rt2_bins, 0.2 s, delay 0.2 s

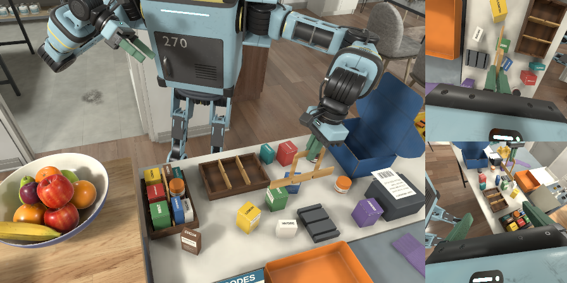R 351 -43 394, 8 81 -58, 91 18 38, 110. L 471 464 237, 10 -13 -99, -86 -52 -2, 4. Base. Camera 1069 342 786, -71 -18 -68, -25 97 1

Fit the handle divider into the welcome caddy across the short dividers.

0 128 128 128 128 128 128 0 119 92 126 130 129 128 255 128 128 128
